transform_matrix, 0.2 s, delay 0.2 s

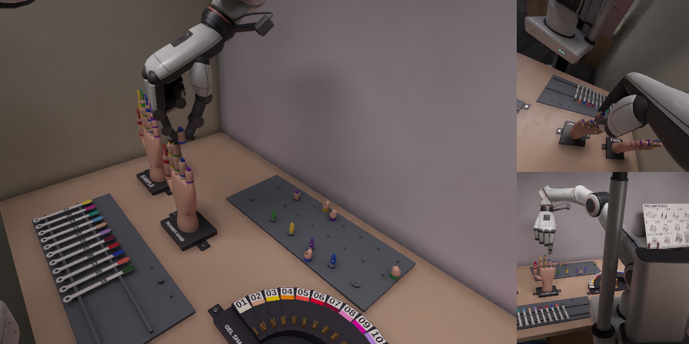R 475 384 262, -6 -1 -100, -100 0 6, 2, tips 22 50 176, 22 82 178, 9 64 89, -15 61 80, -31 59 72. Base. Camera 372 -213 548, 34 77 -54, 92 -40 2
matrix: 0.003 -0.998 -0.056 0.475 -1.000 -0.002 -0.010 0.384 0.009 0.056 -0.998 0.262; gripper: 0.002; thumb: 0.022 0.050 0.176; index: 0.022 0.082 0.178; middle: 0.009 0.064 0.089; ring: -0.015 0.061 0.080; little: -0.031 0.059 0.072
base: 0.000 0.000 0.000

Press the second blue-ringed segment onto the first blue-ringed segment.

matrix: -0.011 -0.998 -0.064 0.473 -1.000 0.011 0.004 0.388 -0.003 0.064 -0.998 0.241; gripper: 0.000; thumb: 0.024 0.065 0.171; index: 0.025 0.068 0.173; ring: -0.015 0.062 0.079; little: -0.030 0.059 0.073
